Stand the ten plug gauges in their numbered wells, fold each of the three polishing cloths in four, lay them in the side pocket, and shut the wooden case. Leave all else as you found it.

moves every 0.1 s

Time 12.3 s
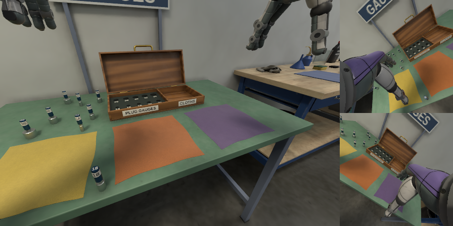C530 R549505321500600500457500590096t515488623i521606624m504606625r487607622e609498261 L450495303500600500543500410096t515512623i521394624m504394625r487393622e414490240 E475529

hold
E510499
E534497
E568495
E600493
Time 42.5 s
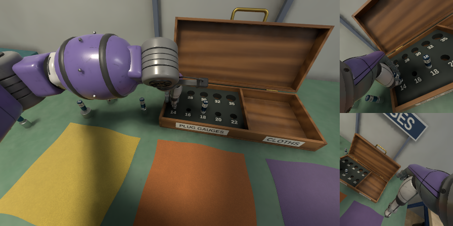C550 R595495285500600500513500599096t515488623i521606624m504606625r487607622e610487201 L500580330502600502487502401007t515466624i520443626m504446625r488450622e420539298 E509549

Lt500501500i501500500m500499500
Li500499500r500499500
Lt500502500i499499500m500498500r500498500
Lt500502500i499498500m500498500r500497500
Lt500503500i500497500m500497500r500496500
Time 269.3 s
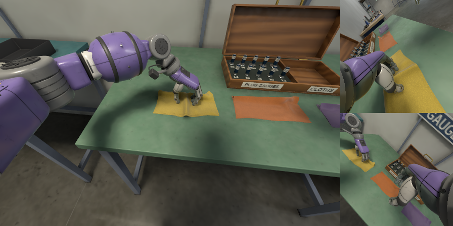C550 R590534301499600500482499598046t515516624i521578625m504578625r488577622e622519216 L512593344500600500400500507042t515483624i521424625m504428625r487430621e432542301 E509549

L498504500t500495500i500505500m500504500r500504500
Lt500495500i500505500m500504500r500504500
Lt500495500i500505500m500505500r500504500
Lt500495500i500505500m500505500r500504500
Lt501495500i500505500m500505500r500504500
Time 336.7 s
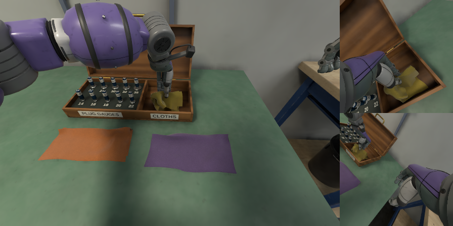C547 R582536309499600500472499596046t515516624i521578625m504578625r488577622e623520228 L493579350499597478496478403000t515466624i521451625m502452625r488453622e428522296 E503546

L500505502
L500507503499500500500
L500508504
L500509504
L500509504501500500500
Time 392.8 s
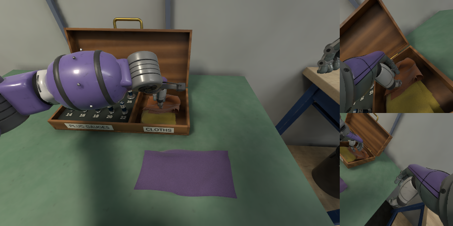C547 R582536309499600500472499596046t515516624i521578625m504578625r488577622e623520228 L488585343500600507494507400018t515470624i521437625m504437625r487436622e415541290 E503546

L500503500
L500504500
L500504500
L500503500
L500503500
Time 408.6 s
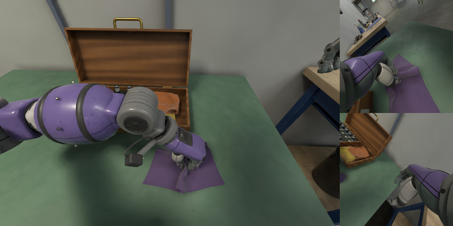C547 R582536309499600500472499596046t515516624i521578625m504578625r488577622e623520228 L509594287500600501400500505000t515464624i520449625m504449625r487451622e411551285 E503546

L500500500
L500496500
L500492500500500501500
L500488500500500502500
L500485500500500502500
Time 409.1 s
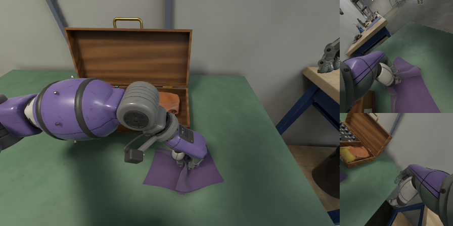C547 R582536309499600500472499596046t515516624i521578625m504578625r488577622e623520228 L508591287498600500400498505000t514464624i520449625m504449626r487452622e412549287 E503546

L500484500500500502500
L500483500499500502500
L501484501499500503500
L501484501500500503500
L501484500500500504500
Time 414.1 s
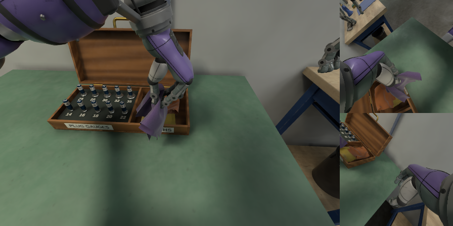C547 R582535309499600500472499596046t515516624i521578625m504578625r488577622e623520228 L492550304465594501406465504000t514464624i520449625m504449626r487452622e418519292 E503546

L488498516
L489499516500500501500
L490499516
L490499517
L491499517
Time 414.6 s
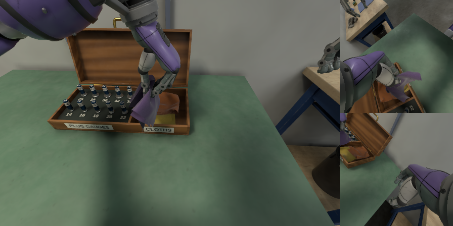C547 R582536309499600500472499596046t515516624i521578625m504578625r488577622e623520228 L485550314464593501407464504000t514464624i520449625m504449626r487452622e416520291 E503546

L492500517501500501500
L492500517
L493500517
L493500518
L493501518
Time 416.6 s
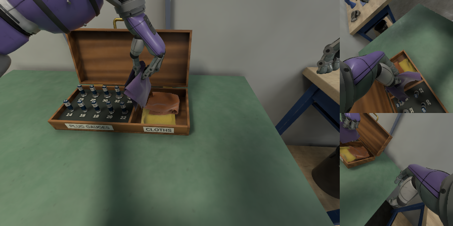C547 R582536309499600500472499596046t515516624i521578625m504578625r488577622e623520228 L477550333463593501407463504000t514464624i520449625m504449626r487452622e420520293 E503546

hold
hold
hold
hold
hold
L499501500500499500500
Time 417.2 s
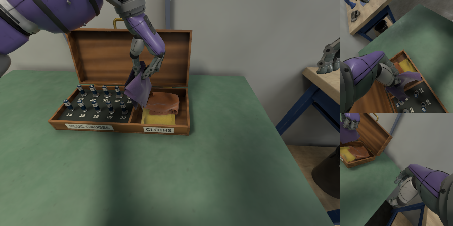C547 R582536309499600500472499596046t515516624i521578625m504578625r488577622e623520228 L477550334463593501407463504000t514464624i520449625m504449626r487452622e420520293 E503546

L499503500500497501500
L498505500500495501500
L497507499500493501500
L496509499500491502500
L496511499500489502500
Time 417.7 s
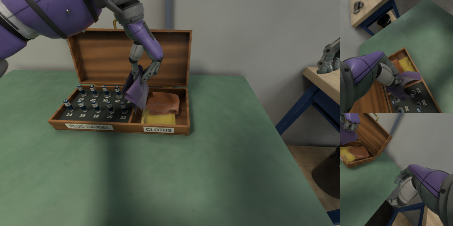C547 R582536309499600500472499596046t515516624i521578625m504578625r488577622e623520228 L475554333461592496409460492000t514464624i520449625m504449626r487452622e418521292 E503546

L497513500500489503500
L498513500500490503500
L501513501500491503500
L503513502499492503500
L506511503499494504500
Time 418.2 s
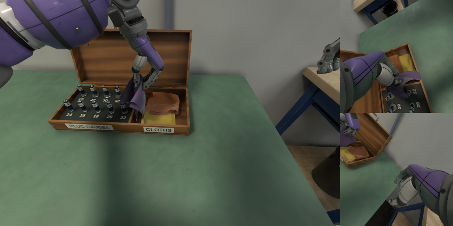C547 R582536309499600500472499596046t515516624i521578625m504578625r488577622e623520228 L475561333457589488414455477000t514464624i520449625m504449626r487452622e418524292 E503546

L509510504499496504500
L511509504500498503500
L511507503500499503500
L511506503499500503500
L512506504499500503500
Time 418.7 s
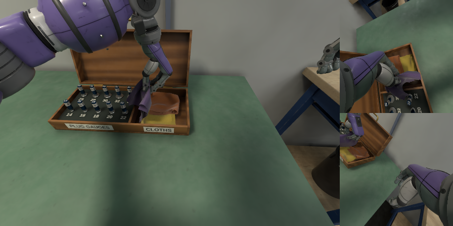C547 R582536309499600500472499596046t515516624i521578625m504578625r488577622e623520228 L480565335452586485417450475000t514464624i520449625m504449626r487452622e425524295 E503546

L513506504499500503500
L513506503500500503500
L512506503500500503500
L512506503499500503500
L512507503499500503500e515498502
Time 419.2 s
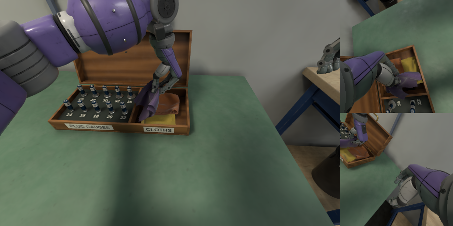C547 R582536309499600500472499596046t515516624i521578625m504578625r488577622e623520228 L486568337447584484420445476000t514464624i520449625m504449626r487452622e434525297 E503546

L512508504
L511507504
L511507503
L510508502
L510509503
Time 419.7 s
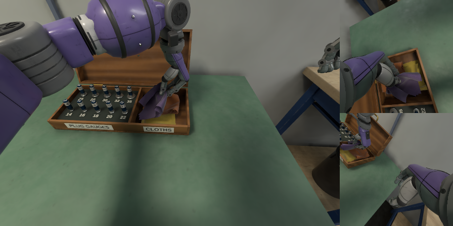C547 R582536309499600500472499596046t515516624i521578625m504578625r488577622e623520228 L493572339446583484421444476000t514464624i520449625m504449626r487452622e441525298 E503546

L510509503
L510508503
L510508503
L510509502
L509508502
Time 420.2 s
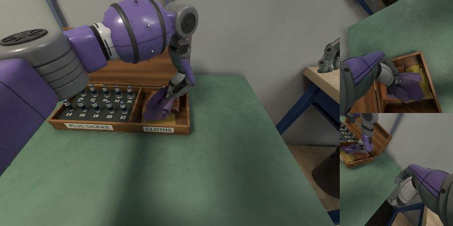C547 R582536309499600500472499596046t515516624i521578625m504578625r488577622e623520228 L498576340446583484421444476000t514464624i520449625m504449626r487452622e447527299 E503546

L507506502
L505505502
L504504502
L503502501
hold
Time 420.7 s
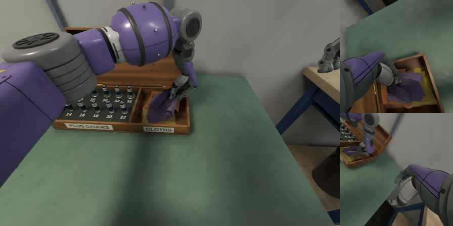C547 R582536309499600500472499596046t515516624i521578625m504578625r488577622e623520228 L500578341446583484421444476000t514464624i520449625m504449626r487452622e450529299 E503546

hold
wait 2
L501500500499499501500
L501501500499496503500
L502502500498493505500
L503502501497491507500
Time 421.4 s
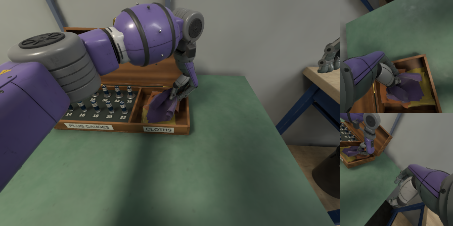C547 R582536309499600500472499596046t515516624i521578625m504578625r488577622e623520228 L500579341445581481423441474000t514464624i520449625m504449626r487452622e453528299 E503546

L504502501497489508500
L504503500496489509500
L503503500496489508500
L503503501497490507500
L502502501499493505500
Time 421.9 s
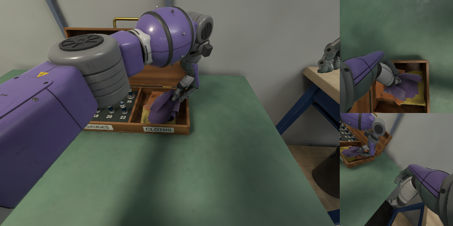C547 R582536309499600500472500596046t515516624i521578625m504578625r488577622e623520228 L502579341439571464439429465000t514464624i520449625m504449626r487452622e468529297 E503546

L501501500499497503500
L500500500
hold
hold
hold
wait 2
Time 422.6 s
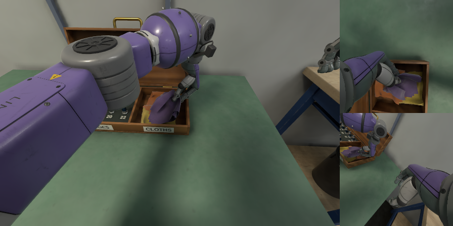C547 R582536309499600500472499596046t515516624i521578625m504578625r488577622e623520228 L502580341439568460443427463000t514463624i520449625m504449626r487452622e472529296 E503546

L500500500502503497500
L499499501503506493500
L498499501504509490500
L498499501505510488500e463499506
L499500501505511487500
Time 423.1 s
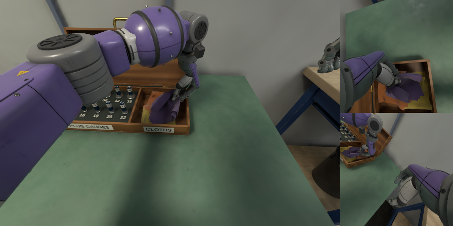C547 R582536309499600500472499596046t515516624i521578625m504578625r488577622e623520228 L502580342445579474428439467000t514463624i520449625m504449626r487452622e458529299 E503546

L498500501505511487500
L498501500505512487500
L498500500505511487500
L499501501504508488500
L499501502502505490500
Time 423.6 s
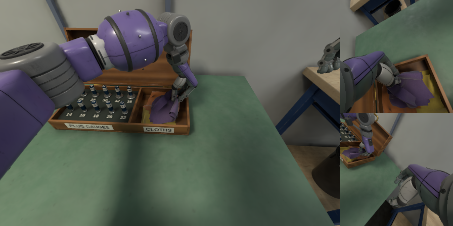C547 R582536309499600500472499596046t515516624i521578625m504578625r488577622e623520228 L502581343461592491411460478000t514463624i520449625m504449626r487452622e443532299 E503546

L499502502501504491500
L499502501501504491500
L498503501501503491500
L499502501502503491500
L500502501502504491500
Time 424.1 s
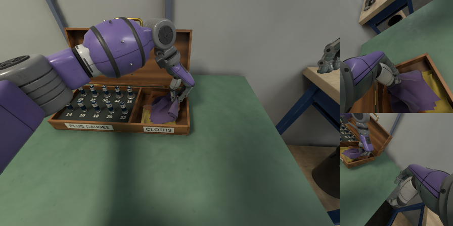C547 R582536309499600500472499596046t515516624i521578625m504578625r488577622e623520228 L502582343477597496404476483000t514463624i520449625m504449626r487452622e435537297 E503546

L499502501501504492500
L499502500500502495500e492502498
L500501500500501498500
hold
L500500500
hold
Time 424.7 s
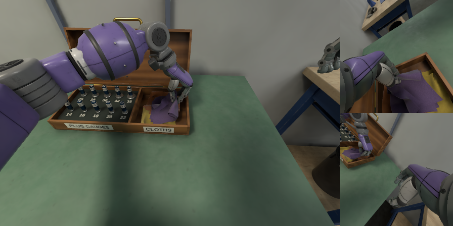C547 R582536309499600500472499596046t515516624i521578625m504578625r488577622e623520228 L502583344482598497403482486000t514463624i520449625m504449626r487452622e432538297 E503546

hold
hold
L500499500500500501500
L499497500500500502500
L498495499500500503500
L498493498500500505500
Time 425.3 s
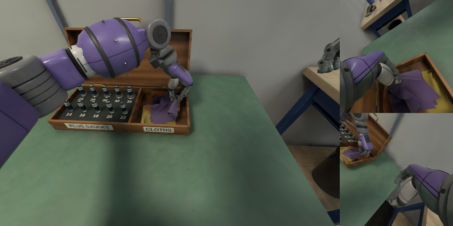C547 R582536309499600500472499596046t515516624i521578625m504578625r488577622e623520228 L502581343480598497403480486000t514463624i520449625m504449626r487452622e432537297 E503546

L498491498500500506500
L497489498499500507500
L496489498499500508500
L497489498499500509500
L496489497499500509500
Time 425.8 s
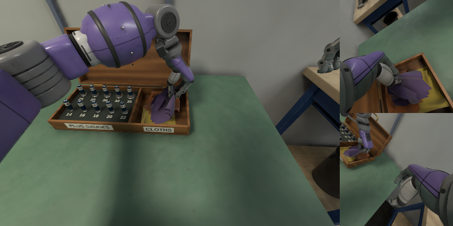C547 R582536309499600500472500596046t515516624i521578625m504578625r488577622e623520228 L500576342467594496407467486000t514463624i520449625m504449626r487452622e436531298 E503546

L495488497499500508500
L495489497499501508500
L495490497499500508500
L494490497499500508500
L494490497499500508500
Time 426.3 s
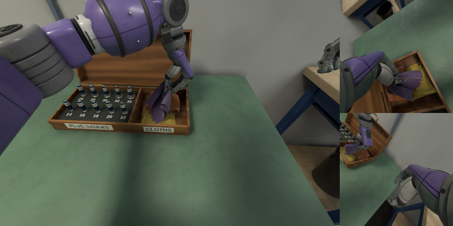C547 R582536309499600500472500596046t515516624i521578625m504578625r488577622e623520228 L496570341453588494413453487000t514463624i520449625m504449626r487452622e440526298 E503546

L494491497499500507500
L493490497499500507500
L492490496499500508500
L493491496499500508500
L493491496499500507500
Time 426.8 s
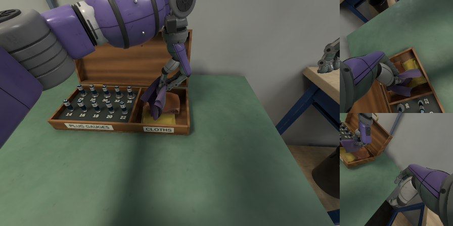C547 R582536309499600500472499596046t515516624i521578625m504578625r488577622e623520228 L492564338441580492421440488000t514463624i520449625m504449626r487452622e443521298 E503546

L492492497499500507500
L492492497499500508500
L492492497499500508500
L492492496499500508500e503489499
L491492496499500508500e503485497
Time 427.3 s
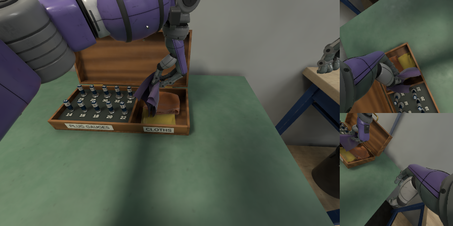C547 R582536309499600500472499596046t515516624i521578625m504578625r488577622e623520228 L487560336430571491430429490000t514463624i520449625m504449626r487452622e445518298 E503546

L492492497499500508500e506486498
L491493497498500508500e505491498
L491492497499500508500e504490498
L491493497499500508500e504491498
L493494497499500507500e505491498
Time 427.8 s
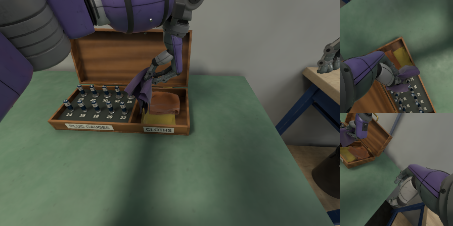C547 R582536309499600500472499596046t515516624i521578625m504578625r488577622e623520228 L482555335420560489441420492000t514463624i520449625m504449626r487452622e447511297 E503546

L494495497499500506500e505490498
L495496498499500505500e502492497
L496497499500500504500e502494498
Le502494498
L499499500
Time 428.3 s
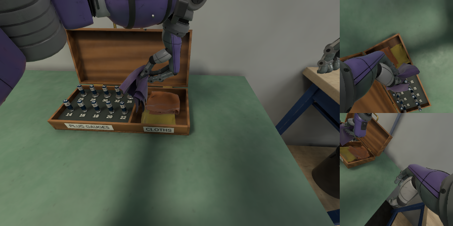C547 R582536309499600500472500596046t515516624i521578625m504578625r488577622e623520228 L479553334417554489447416492000t514463624i520449625m504449626r487452622e449507296 E503546

hold
hold
hold
hold
hold
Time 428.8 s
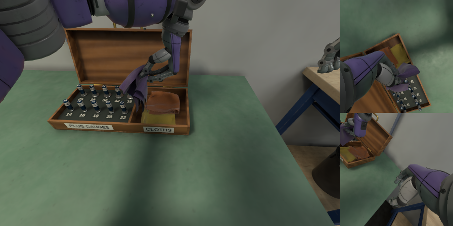C547 R582536309499600500472499596046t515516624i521578625m504578625r488577622e623520228 L479553334417554489446416492000t514463624i520449625m504449626r487452622e449507296 E503546

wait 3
L499501500
L498502500
L496504499
L494505499499500500500
L492507499
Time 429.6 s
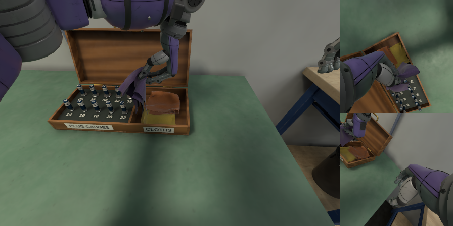C547 R582536309499600500472499596046t515516624i521578625m504578625r488577622e623520228 L478555333417554489446416492000t514463624i520449625m504449626r487452622e447508296 E503546

L491508500
L492510500
L494511500
L497512501
L500512502e502502501
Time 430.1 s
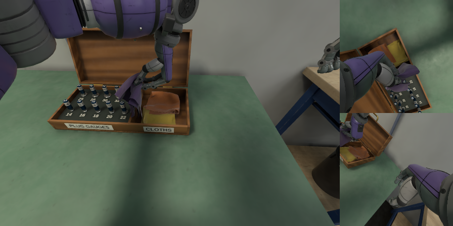C547 R582536309499600500472499596046t515516624i521578625m504578625r488577622e623520228 L474559333417554488446416493000t514463624i520449625m504449626r487452622e443510296 E503546

L503511503
L506510503500500499500
L508509503
L509507503500500499500
L510507503500500498500
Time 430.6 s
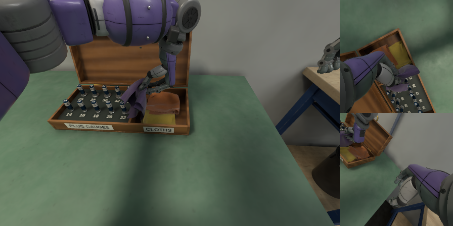C547 R582536309499600500472499596046t515516624i521578625m504578625r488577622e623520228 L477565335417555488446416493000t514463624i520449625m504449626r487452622e447513297 E503546

L510507504
L510507504501500499500
L510507503501500499500
L510507503
L509507503500501498500
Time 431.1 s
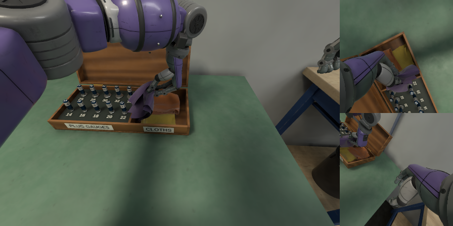C547 R582536309499600500472499596046t515516624i521578625m504578625r488577622e623520228 L483569337419557488444418492000t514463624i520449625m504449626r487452622e452515298 E503546

L510507504
L509507504500500498500
L509508503
L509508503501500498500
L509508503501500498500
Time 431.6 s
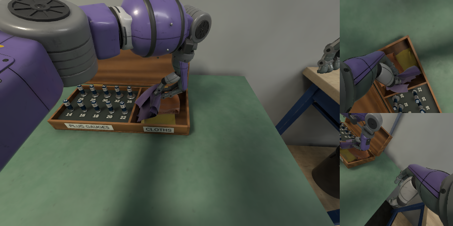C547 R582536309499600500472499596046t515516624i521578625m504578625r488577622e623520228 L487573339420559488441419492000t514463624i520449625m504449626r487452622e457519298 E503546

L509508503500500498500
L509509503500500498500
L509509503
L508508503501500498500
L508509503
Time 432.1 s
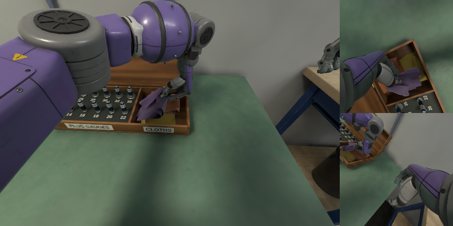C547 R582536309499600500472499596046t515516624i521578625m504578625r488577622e623520228 L492578341423562489438422492000t514463624i520449625m504449626r487452622e461522298 E503546

L507509503500500497500
L507510502500501497500
L504509502501500496500
L503509502501500495500
L502507501501500495500
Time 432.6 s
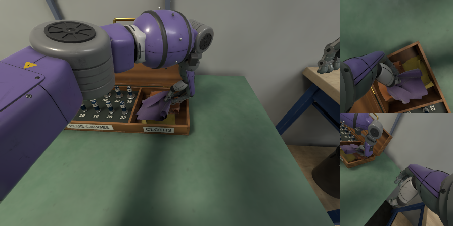C547 R582536309499600500472499596046t515516624i521578625m504578625r488577622e623520228 L495583342427567490433426491000t514463624i520449625m504449626r487452622e462525298 E503546

L502505500
L501503500500500498500
hold
hold
hold
hold
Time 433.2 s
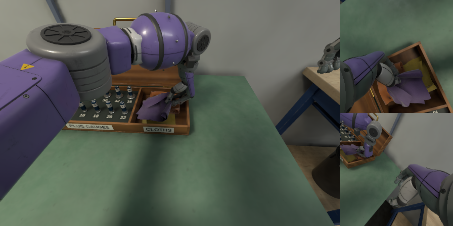C547 R582536309499600500472499596046t515516624i521578625m504578625r488577622e623520228 L496585342429570490431428491000t514463624i520449625m504449626r487452622e460526298 E503546

L500500500500500499500
L502500501500500498500
L503500501501500496500
L504499501501500495500
L503499501501500495500
